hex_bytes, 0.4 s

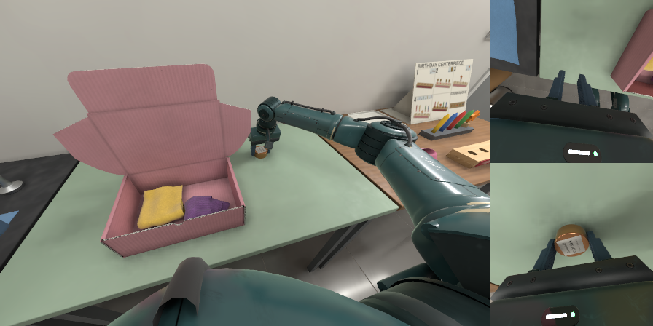R 66 419 541, -6 97 23, -96 1 -27, 58. L -463 283 136, 0 100 -1, 96 0 27, 25. Base. Head -16 42. Camera 1239, 0 67 74, 100 0 0

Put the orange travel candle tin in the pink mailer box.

8057FC6888008008008FD800800800800800800C56800800800800800
